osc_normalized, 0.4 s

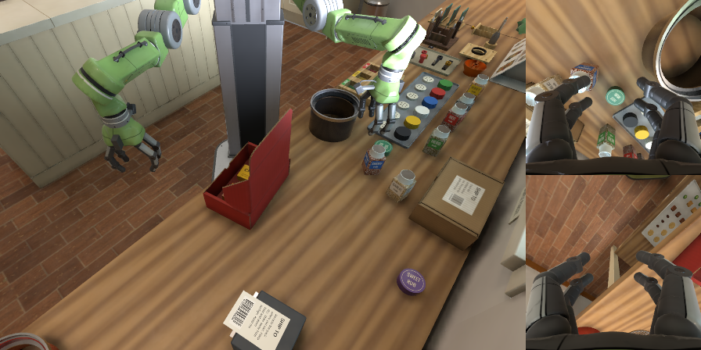R 564 -298 130, 0 0 -100, 1 100 0, 65, tips 18 -40 146, 18 40 146, -18 40 146, -18 -41 147. L 426 373 142, 4 -3 -100, -99 -13 -3, 66, tips 18 41 147, 18 -41 147, -18 -41 147, -18 41 147. Base. Camera 1111 29 727, -64 1 -77, 2 100 0

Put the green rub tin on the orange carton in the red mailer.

[0.000, 0.003, 0.001, 0.000, 0.000, 0.000, -0.04, 0.000, 0.000, 0.000, 0.000, 0.000, 0.000, 0.000, 0.000, 0.000, 0.000, 0.000, 0.000, -0.096, 0.437, -0.333, 0.016, 0.038, 0.214, -0.04, 0.000, 0.000, 0.000, 0.000, 0.000, 0.000, 0.000, 0.000, 0.000, 0.000, 0.000, 0.000, 0.000, 0.000, 0.000]
